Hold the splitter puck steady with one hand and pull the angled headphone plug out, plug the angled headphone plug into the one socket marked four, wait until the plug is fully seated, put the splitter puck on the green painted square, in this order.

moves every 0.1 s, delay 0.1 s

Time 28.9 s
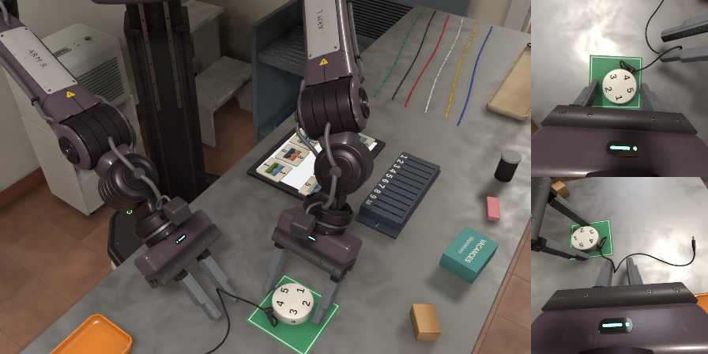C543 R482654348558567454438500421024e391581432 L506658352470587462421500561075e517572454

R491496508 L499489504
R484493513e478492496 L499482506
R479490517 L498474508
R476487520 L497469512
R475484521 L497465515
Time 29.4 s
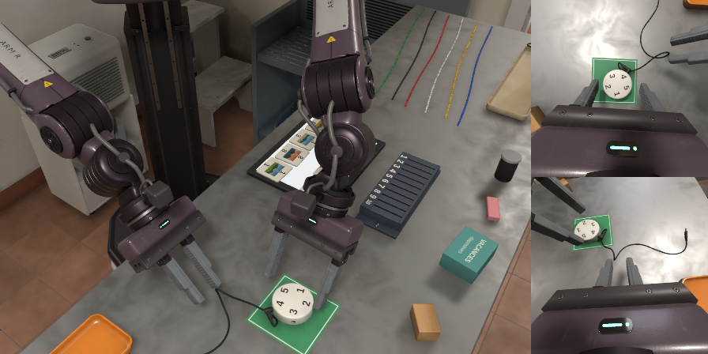C543 R474651355558567454438500422024e376576430 L505648355471587461421501561075e525564457

R476480520 L498465517
R479478518 L498468517
R484477513 L498475516
R489480509 L498482513
R494485505e494492501 L499490509
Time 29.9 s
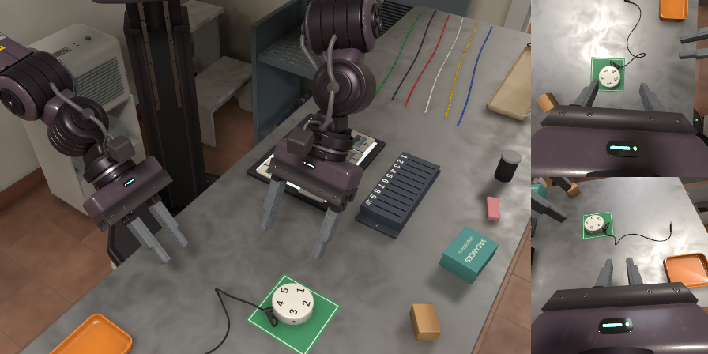C543 R464639363558567454438500422024e360570431 L505633363471587461421501561075e535555464

Re501495499
R499498501 L499499502
hold
hold
hold
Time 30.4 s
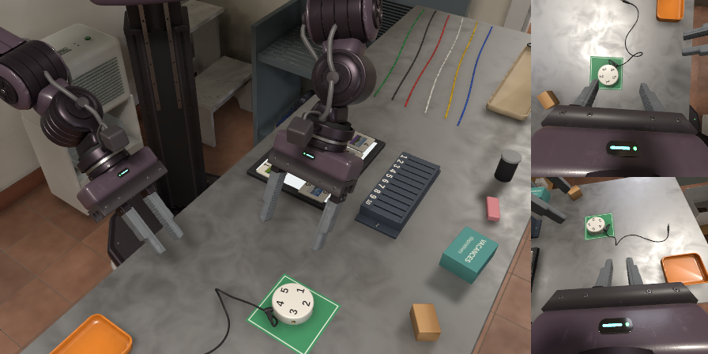C543 R463638363558567454438500421024e359569431 L505632363471587461421500561075e536554465

hold
hold
hold
hold
hold
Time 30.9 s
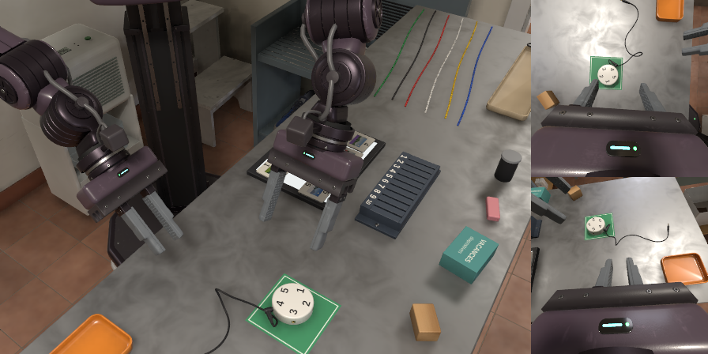C543 R463638363558567454438500421024e359569431 L505632363471587461421500561075e536554465

hold
hold
hold
hold
hold
